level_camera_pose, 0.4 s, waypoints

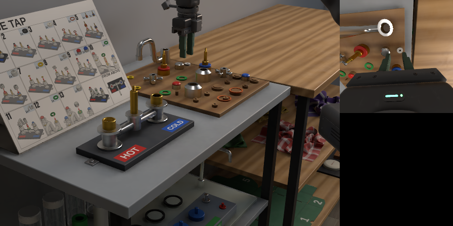R 61 487 1619, 0 100 0, 56 0 83, 33. Base. Camera 546, 1 40 92, 100 -1 0
R515622655500600500556500583033 B500500500

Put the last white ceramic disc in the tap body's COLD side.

R516624658500600500556500583033
